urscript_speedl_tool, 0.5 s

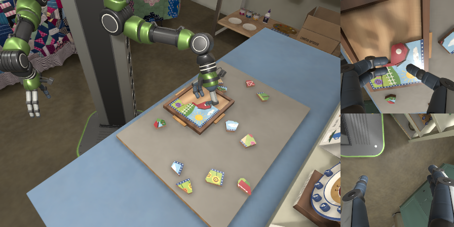R -522 702 633, 3 97 -24, 8 -24 -97, 126, tips 0 -75 146, 12 74 147, -12 74 147. L 166 627 612, 0 100 0, 49 0 -87, 35, tips 0 26 130, 12 -26 131, -12 -26 131. Base. Camera 1496, 4 76 65, 100 -5 0

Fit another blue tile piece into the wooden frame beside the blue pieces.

speedl(in_tool([0.000, 0.000, 0.000, 0.00, 0.00, 0.00]), a=5) # right
rq_move(0) # right
set_thumb([0.000, 0.000, 0.000]) # right
set_index([0.000, 0.000, 0.000]) # right
set_middle([0.000, 0.000, 0.000]) # right
speedl(in_tool([0.008, 0.020, 0.000, 0.00, 0.00, 0.09]), a=5) # left
rq_move(165) # left
set_thumb([0.000, 0.012, 0.000]) # left
set_index([0.000, -0.009, 0.000]) # left
set_middle([0.000, -0.010, 0.000]) # left
set_base([0.000, 0.000, 0.000])
